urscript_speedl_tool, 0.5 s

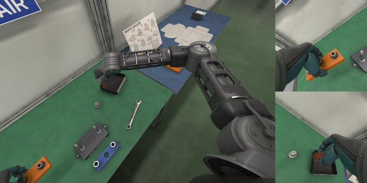R -198 539 423, 0 100 0, -78 0 62, 18, tips 15 27 124, 24 60 125, 6 61 125, -10 43 56. L -388 508 -34, -2 100 2, 79 3 -61, 44, tips 16 -15 125, 25 -74 126, 7 -74 126, -10 -43 56. Base. Camera 701, 0 83 55, 100 0 0

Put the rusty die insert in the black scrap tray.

speedl(in_tool([-0.159, 0.082, 0.061, 0.00, 0.00, 0.00]), a=5) # right
rq_move(246) # right
set_thumb([0.000, 0.000, 0.000]) # right
set_index([0.000, 0.000, 0.000]) # right
set_middle([0.000, 0.000, 0.000]) # right
set_ring([0.000, 0.000, 0.000]) # right
speedl(in_tool([0.000, 0.000, 0.000, 0.00, 0.00, 0.00]), a=5) # left
rq_move(177) # left
set_thumb([0.000, 0.000, 0.000]) # left
set_index([0.000, 0.000, 0.000]) # left
set_middle([0.000, 0.000, 0.000]) # left
set_ring([0.000, 0.000, 0.000]) # left
set_base([0.000, 0.000, 0.000])
